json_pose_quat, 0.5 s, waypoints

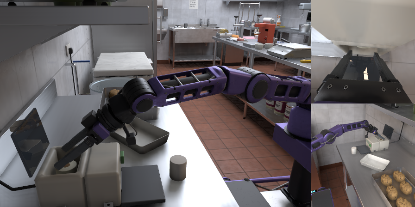R 874 230 112, 79 -1 -62, 1 100 0, 68. Camera 716 796 459, -12 -93 -36, -99 13 0
{"arm": {"position": [0.874, 0.230, 0.112], "rotation": [0.438, 0.004, 0.899, -0.002], "gripper": 0.068}}

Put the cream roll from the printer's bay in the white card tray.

{"arm": {"position": [0.874, 0.230, 0.088]}}
